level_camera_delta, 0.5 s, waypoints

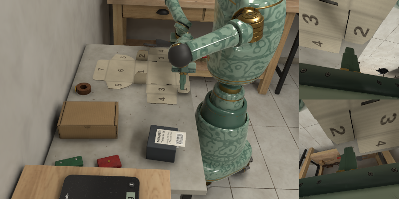R 207 863 1540, 2 91 41, -100 1 3, 0. L 197 863 1173, -1 91 -42, 100 0 -2, 0. Base. Camera 911, 3 63 78, 100 -5 0

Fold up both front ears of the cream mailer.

R500532509470499502501 L501533490530500500501 B500500500
